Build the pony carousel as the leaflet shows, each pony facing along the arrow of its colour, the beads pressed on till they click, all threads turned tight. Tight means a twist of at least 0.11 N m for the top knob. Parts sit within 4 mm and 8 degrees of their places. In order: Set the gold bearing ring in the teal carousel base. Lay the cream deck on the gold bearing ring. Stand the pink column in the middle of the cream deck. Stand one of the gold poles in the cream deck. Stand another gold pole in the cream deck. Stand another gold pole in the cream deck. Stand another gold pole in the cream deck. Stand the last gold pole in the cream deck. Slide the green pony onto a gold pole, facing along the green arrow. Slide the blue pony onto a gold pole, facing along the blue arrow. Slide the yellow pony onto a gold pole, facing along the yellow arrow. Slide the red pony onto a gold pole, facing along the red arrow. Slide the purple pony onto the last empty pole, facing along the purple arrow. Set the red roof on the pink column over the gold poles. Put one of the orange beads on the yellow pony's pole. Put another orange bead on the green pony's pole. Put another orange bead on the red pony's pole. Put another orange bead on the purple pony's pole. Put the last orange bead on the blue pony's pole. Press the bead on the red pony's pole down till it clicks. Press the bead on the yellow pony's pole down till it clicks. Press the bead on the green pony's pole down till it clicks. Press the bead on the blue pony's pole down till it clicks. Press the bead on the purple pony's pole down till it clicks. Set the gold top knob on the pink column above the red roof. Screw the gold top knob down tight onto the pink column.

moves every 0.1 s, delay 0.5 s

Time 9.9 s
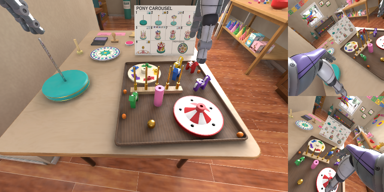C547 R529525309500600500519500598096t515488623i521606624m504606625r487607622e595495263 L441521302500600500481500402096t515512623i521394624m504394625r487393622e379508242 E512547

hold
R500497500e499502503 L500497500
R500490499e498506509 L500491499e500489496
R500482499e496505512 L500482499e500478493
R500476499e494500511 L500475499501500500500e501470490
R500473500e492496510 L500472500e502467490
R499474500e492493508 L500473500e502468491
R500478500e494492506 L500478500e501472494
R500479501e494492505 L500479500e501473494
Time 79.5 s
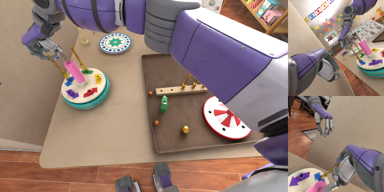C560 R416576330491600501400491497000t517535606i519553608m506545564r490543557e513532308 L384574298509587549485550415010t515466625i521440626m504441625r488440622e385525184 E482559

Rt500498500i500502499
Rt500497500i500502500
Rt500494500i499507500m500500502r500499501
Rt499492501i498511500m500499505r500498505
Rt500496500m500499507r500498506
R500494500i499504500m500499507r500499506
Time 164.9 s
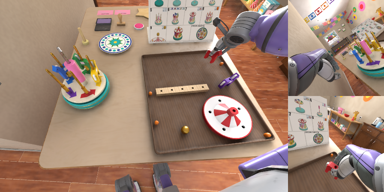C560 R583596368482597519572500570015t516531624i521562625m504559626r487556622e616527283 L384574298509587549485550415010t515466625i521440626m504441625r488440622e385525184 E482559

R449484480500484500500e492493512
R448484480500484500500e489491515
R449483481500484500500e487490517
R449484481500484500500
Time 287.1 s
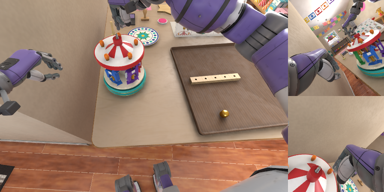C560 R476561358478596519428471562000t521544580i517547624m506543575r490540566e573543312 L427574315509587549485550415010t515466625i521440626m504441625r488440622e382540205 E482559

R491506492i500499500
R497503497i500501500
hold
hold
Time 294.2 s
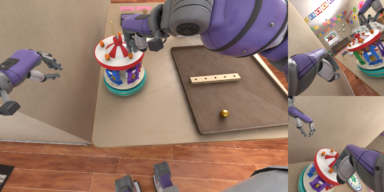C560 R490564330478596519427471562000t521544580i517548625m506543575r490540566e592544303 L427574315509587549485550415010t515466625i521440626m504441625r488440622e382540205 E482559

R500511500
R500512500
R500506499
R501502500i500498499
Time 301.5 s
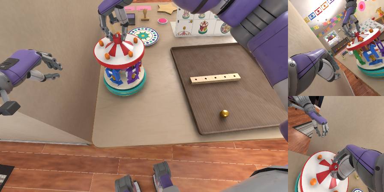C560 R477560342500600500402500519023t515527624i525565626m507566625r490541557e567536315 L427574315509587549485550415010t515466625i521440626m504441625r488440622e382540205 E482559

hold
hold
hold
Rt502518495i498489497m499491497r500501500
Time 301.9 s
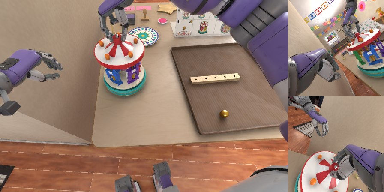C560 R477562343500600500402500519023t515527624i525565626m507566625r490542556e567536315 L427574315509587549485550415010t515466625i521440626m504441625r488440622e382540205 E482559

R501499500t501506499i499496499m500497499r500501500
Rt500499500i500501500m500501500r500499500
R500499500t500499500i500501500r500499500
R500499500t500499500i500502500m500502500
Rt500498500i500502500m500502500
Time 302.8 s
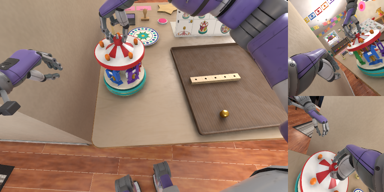C560 R477562343500600500402500519027t516525625i525567626m506567625r490542556e567536315 L427574315509587549485550415010t515466625i521440626m504441625r488440622e382540205 E482559

Rr500499505
hold
R500494500
R500482500
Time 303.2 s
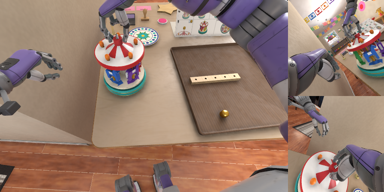C560 R477562343500600500402500519043t516518625i525576626m506576626r490541559e567536315 L427574315509587549485550415010t515466625i521440626m504441625r488440622e382540205 E482559

R506474497r500500501
R516475493
R529487487500499500500
R541504482
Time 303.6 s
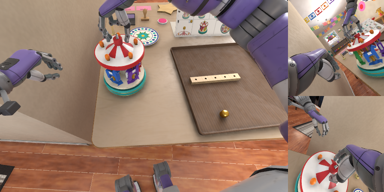C560 R478562343500600500402500519049t515515625i524579626m506578626r490540565e567536315 L427574315509587549485550415010t515466625i521440626m504441625r488440622e382540205 E482559

R547517478e549508479
R550523477499499499500e553507473
R549525477e551505469
R547525479499498500500
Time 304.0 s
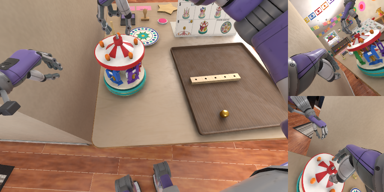C560 R482552341500600500402499519049t515515625i524579626m506579626r490540566e572533314 L427574315509587549485550415010t515466625i521440626m504441625r488440622e382540205 E482559

R548525478
R549525478
R548525478500499500500
R548525478
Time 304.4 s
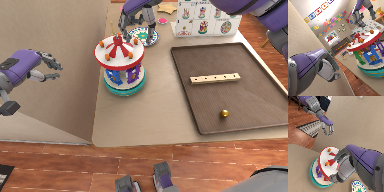C560 R501559332500600501402500517049t515515625i524579626m506579626r490540566e593536304 L427574315509587549485550415010t515466625i521440626m504441625r488440622e382540205 E482559

R547524479499499499500
R549525478499499499500
R548525478
R549526478500499500500
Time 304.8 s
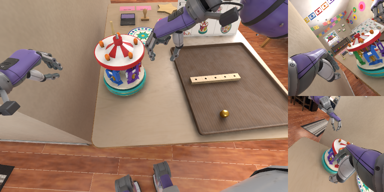C560 R522570323500600500401499516049t515515625i524579626m506579626r490540566e613533286 L427574315509587549485550415010t515466625i521440626m504441625r488440622e382540205 E482559

R548525478500498500500e508476460
R548525479e504481466
R548524479e502485469
R549525478499499499500
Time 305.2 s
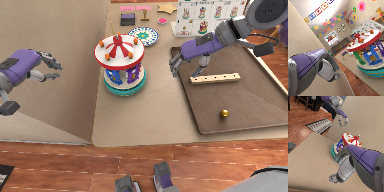C560 R542580314500600500401500514049t515515625i524579626m506579626r490540566e624521265 L427574315509587549485550415010t515466625i521440626m504441625r488440622e382540205 E482559

R547524478
R545523480500498500500
R536522484
R523521490
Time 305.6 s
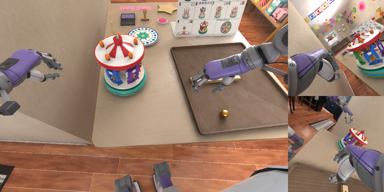C560 R562590305499600500401499513049t515515625i524579626m506579626r490540566e627512250 L427574315509587549485550415010t515466625i521440626m504441625r488440622e382540205 E482559

R511516495
R503508499
hold
R500500500
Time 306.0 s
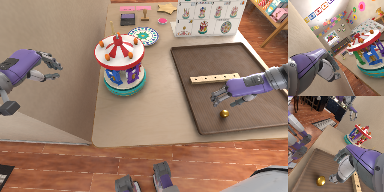C560 R581600297499600500401499511049t515515625i524579626m506579626r490540566e627510241 L427574315509587549485550415010t515466625i521440626m504441625r488440622e382540205 E482559

hold
R500503500t500506500i500493500m500495500
R500508500
R500512500i500493500m500495500
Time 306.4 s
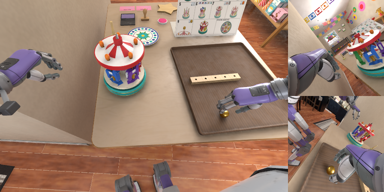C560 R586606295499600500401499511049t515515625i524579626m506579626r490540566e627511242 L427574315509587549485550415010t515466625i521440626m504441625r488440622e382540205 E482559

R500513500t500505500i500492500m500495500
R500511500t500505500i500492500m500495500
R500509500t500505500i500492500m500495500
R500505500t500506499i499497499m500494499
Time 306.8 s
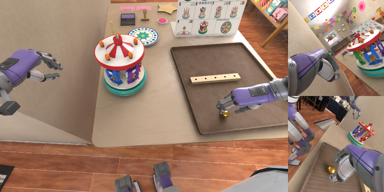C560 R586607295500600500401500511040t515519625i524574626m506575626r490540566e627512243 L427574315509587549485550415010t515466625i521440626m504441625r488440622e382540205 E482559

Rt500501500m500494500
Rm500495500
Rt500502499i500497499m500501500
Rt501511497i500494498m500498498r500501499
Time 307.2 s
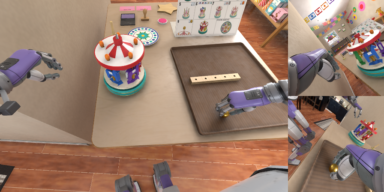C560 R586612295500600500401500511028t515524625i524565626m506569626r490540566e628514245 L427574315509587549485550415010t515466625i521440626m504441625r488440622e382540205 E482559

Rt502520495i499491498m500494497r500500497
R500499500t502523493i498488497m499491496
R500497500r500500497
R500494500i498487496m500490497r500500497
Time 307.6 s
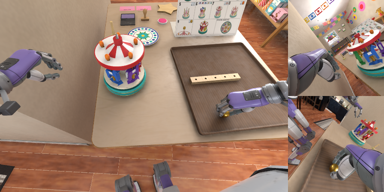C560 R586612295500600500401500511025t515524625i524565625m506564626r490540566e628514245 L427574315509587549485550415010t515466625i521440626m504441625r488440622e382540205 E482559

R500491500r500500497
R500490500r500500497
R500489499
R500492500t503521494r500501497
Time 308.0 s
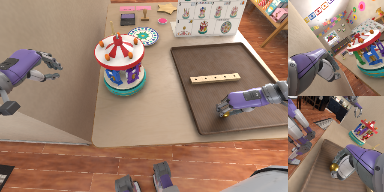C560 R586612295500600500401500511022t514528624i524565626m506564625r490540563e628514245 L427574315509587549485550415010t515466625i521440626m504441625r488440622e382540205 E482559

R500496500
R500499500
Rm499491496r500501499
hold
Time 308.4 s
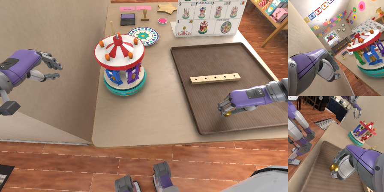C560 R586608295500600500401500511022t514528624i524564626m507564625r490540559e627512243 L427574315509587549485550415010t515466625i521440626m504441625r488440622e382540205 E482559

R495497502500499500500
R485492507500497500500r499501499
R474485512500495500500
R465480516500493500500
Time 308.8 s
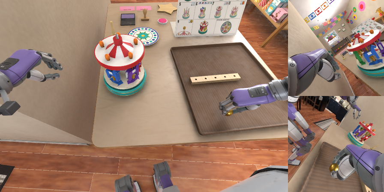C560 R586607295500600500401500511022t515528624i524564626m507564625r490541557e627512242 L427574315509587549485550415010t515466625i521440626m504441625r488440622e382540205 E482559

R460477519500492500500
R456475520500491500500
R454474521500490500500
R454474521500491500500
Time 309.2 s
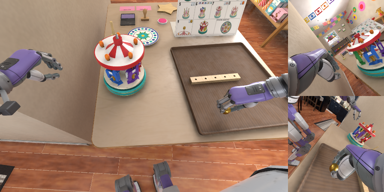C560 R580604298500600500400500507022t515527624i524564626m506564625r489543556e627512245 L427574315509587549485550415010t515466625i521440626m504441625r488440622e382540205 E482559

R455475521500491501500
R454474521500491501500
R455475520500491500500
R454474521501491500500
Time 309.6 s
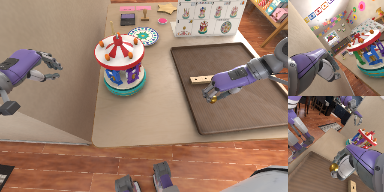C560 R562593305500600500400500494022t515527624i524564626m506564625r489543556e626517256 L427574315509587549485550415010t515466625i521440626m504441625r488440622e382540205 E482559

R455474521501491501500e470521548
R454474521500491501500e464515549
R454474521500491500500e461510547
R454474520500491500500
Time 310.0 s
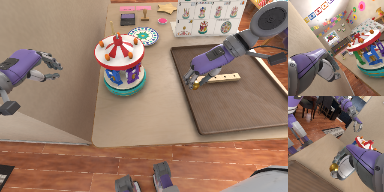C560 R543583314500600500402500481022t515527624i524564626m506564625r489543556e621528274 L427574315509587549485550415010t515466625i521440626m504441625r488440622e382540205 E482559

R455474520500491500500
R455474520501491500500
R454474521501491500500
R454474521501491501500
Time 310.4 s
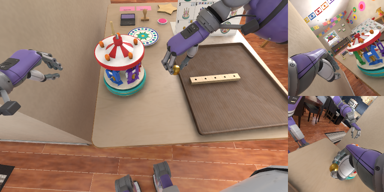C560 R524572322500600500405500468022t515527624i524564626m506564625r489543556e606535293 L427574315509587549485550415010t515466625i521440626m504441625r488440622e382540205 E482559

R455475520500491500500
R454474521500491500500e440481520
R456475520501491500500e442477514
R461478519501492500500e446478507
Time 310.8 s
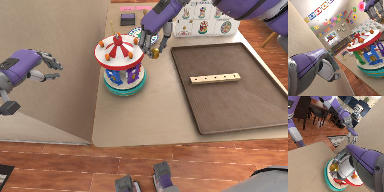C560 R504561331500600500410500456022t515527624i524564626m506564625r489543556e585534309 L427574315509587549485550415010t515466625i521440626m504441625r488440622e382540205 E482559

R469488514501494501500e456485504
R483505507501497500500e478497501
R494512503
R499508502
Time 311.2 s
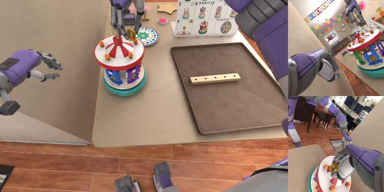C560 R486551339500600499417499444022t515527624i524564626m506564625r489543556e561527317 L427574315509587549485550415010t515466625i521440626m504441625r488440622e382540205 E482559

hold
R500500500
hold
Re503495500
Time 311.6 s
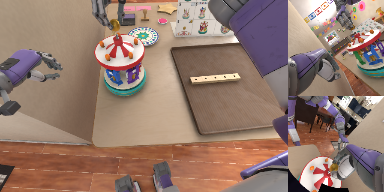C560 R477550342500600500420500439022t515527624i524564626m506564625r489543556e549525318 L427574315509587549485550415010t515466625i521440626m504441625r488440622e382540205 E482559

Re504489500
Re506486499
Re505483499
Re504481499
Re504482498
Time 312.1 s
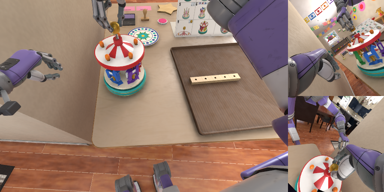C560 R477551343500600500420500440022t515527624i524564626m506564625r489543556e549524318 L427574315509587549485550415010t515466625i521440626m504441625r488440622e382540205 E482559

hold
Rt504521494i497487496e502493500
hold
hold
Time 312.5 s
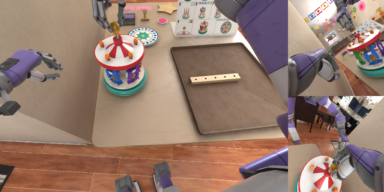C560 R477551343500600500420500440022t515527624i524564626m506564625r489543556e551518317 L427574315509587549485550415010t515466625i521440626m504441625r488440622e382540205 E482559

hold
R500502500
R500505500
R500505500t501521493
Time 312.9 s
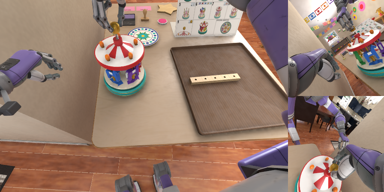C560 R477551343500600500420500440022t515527624i523564626m506563625r489543556e552514317 L427574315509587549485550415010t515466625i521440626m504441625r488440622e382540205 E482559

R500505500
R500505499
R500506499
R500505500
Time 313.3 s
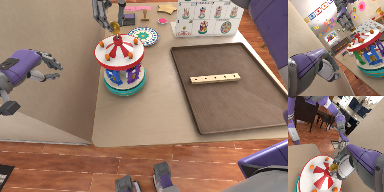C560 R477551343500600500420500440022t516527624i523565626m506563625r489543556e552515317 L427574315509587549485550415010t515466625i521440626m504441625r488440622e382540205 E482559

R500504501
R500503500
R500501500
hold
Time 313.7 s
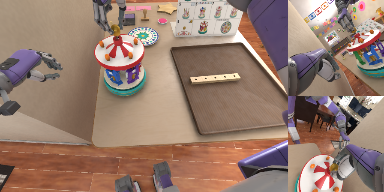C560 R477553342500600500420500440022t516527624i523565626m506563625r489543556e552516317 L427574315509587549485550415010t515466625i521440626m504441625r488440622e382540205 E482559

hold
R500500500500521500500t500521494i499487496
R500500500500542499500e541490494 Le500500500
R501500500501552500500
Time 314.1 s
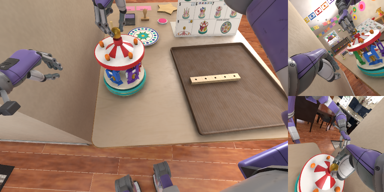C560 R477555342500600500420500440022t515527624i523564626m506563625r489543556e552517317 L427574315509587549485550415010t515466625i521440626m504441625r488440622e382540205 E482559

R500500500501552500500e536476488
R500500500500550501500
R500500500500547501500
R500500500500547501500t504522493e501468490
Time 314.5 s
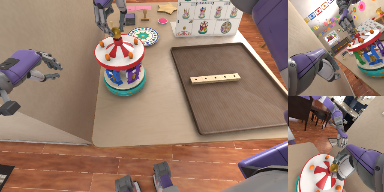C560 R477555343501600500407501464022t514527624i524564626m506563625r489543556e560515317 L427574315509587549485550415010t515466625i521440626m504441625r488440622e382540205 E482559

R500500500500546500500e492478495
R500500500500548500500
R500500500500550500500
R500500500500552500500
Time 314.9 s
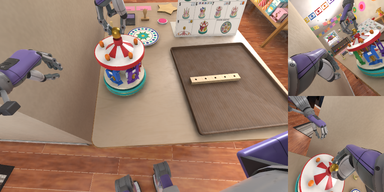C560 R477555342500600500406500534022t513527624i524563625m506564625r489543556e571505312 L427574315509587549485550415010t515466625i521440626m504441625r488440622e382540205 E482559

R500500500500553500500
R499500500501543499500e460489499
R499500499501523499500t505522493
hold
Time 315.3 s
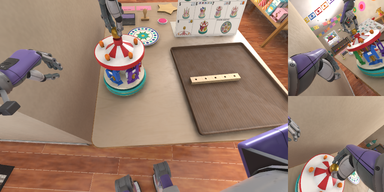C560 R477555342500600500449500586022t513527624i524564626m506564625r489543556e565496311 L427574315509587549485550415010t515466625i521440626m504441625r488440622e382540205 E482559

R500500500
hold
hold
R499499500t504518495i498490497m500493497
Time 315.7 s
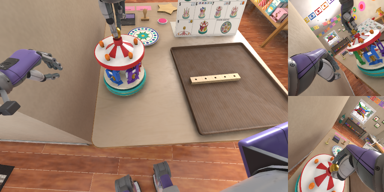C560 R477555343499600501504499600022t513527624i524563626m506564625r489543556e551492311 L427574315509587549485550415010t515466625i521440626m504441625r488440622e382540205 E482559

R499499500499497500500t502507499i499496499m500497499
R499499500499481500500t500499500i500501500m500501500
R500499500500463500500t500499500i500501500e532506500
R500500499500453500500t500499500i500502500m500502500
R501500499500449500500t500498500i500502500m500502500
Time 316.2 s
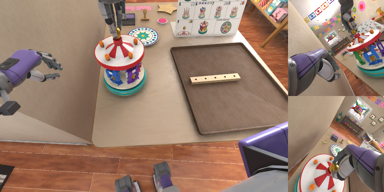C560 R477555343500600501504499600022t513527624i524564626m506564625r489543556e551492310 L427574315509587549485550415010t515466625i521440626m504441625r488440622e382540205 E482559

R501500500500450500500t500496500i500506500m500505500r500500501
R500500501500453501500t501491500i500511500m500511500r500499505
R500500501499454501500
R500500501499455500500t501495500r501499505
